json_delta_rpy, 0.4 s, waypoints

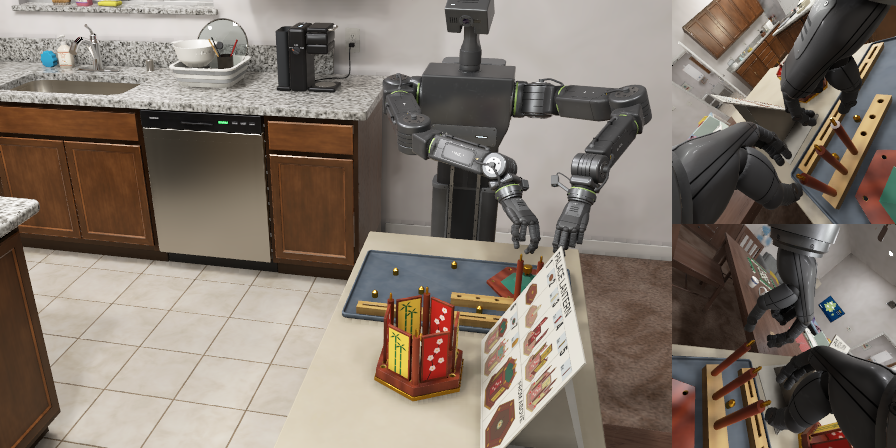R 632 203 181, 21 0 -98, 73 66 16, 31, tips 12 17 105, 20 61 105, 5 61 105, -8 34 56, -18 33 50. L 629 294 184, 0 0 -100, -95 32 0, 30, tips 13 -18 104, 20 -61 105, 5 -61 105, -8 -34 56, -18 -33 50. Base. Camera 2226 180 979, -87 -24 -43, -26 97 -2

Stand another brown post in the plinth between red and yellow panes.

{"right": {"position": {"x": 0.8, "y": -1.6, "z": -38.6}, "rotation": {"roll": 0.4, "pitch": -0.5, "yaw": 0.0}, "grip": 0.39, "thumb": {"thumb_x": 0.1, "thumb_y": 0.4, "thumb_z": -0.1}, "index": {"index_x": -0.2, "index_y": 0.1, "index_z": 0.0}, "middle": {"middle_x": -0.5, "middle_y": 0.1, "middle_z": 0.0}, "ring": {"ring_x": 0.0, "ring_y": 0.0, "ring_z": 0.1}, "little": {"little_x": 0.0, "little_y": 0.2, "little_z": 0.5}}, "left": {"position": {"x": 0.1, "y": 0.2, "z": -40.0}, "rotation": {"roll": -0.1, "pitch": -0.3, "yaw": 0.0}, "thumb": {"thumb_x": 0.1, "thumb_y": 0.1, "thumb_z": 0.0}, "index": {"index_x": -0.7, "index_y": -0.5, "index_z": -0.2}, "middle": {"middle_x": -0.5, "middle_y": 0.1, "middle_z": 0.0}, "little": {"little_x": 0.2, "little_y": 0.0, "little_z": -0.1}}, "base": {"forward": 0.0, "left": 0.1, "turn_left": 0.0}}
